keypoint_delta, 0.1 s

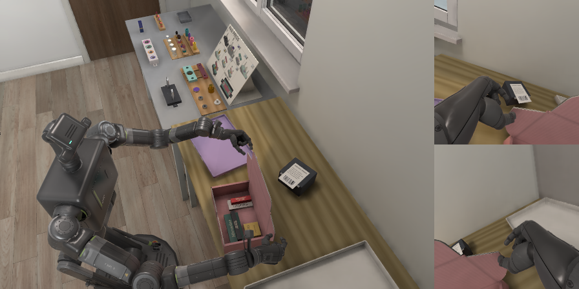R 192 1191 553, 27 55 79, 95 0 -32, 14, tips 15 26 124, 15 67 125, 7 43 74, -10 40 66, -22 39 59. L 107 1190 981, 56 54 -63, -75 0 -66, 17, tips 15 -24 125, 15 -70 125, 6 -44 74, -10 -40 66, -22 -39 59. Base. Camera 2304, -2 76 65, 100 2 0

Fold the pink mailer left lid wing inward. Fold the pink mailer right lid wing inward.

R496502523505498500492498504t500505500i500496500m500500500r500500500l500500500 L504500477506501505494501494t500494500i500505500m500500500r500500500l500500500 B500500500
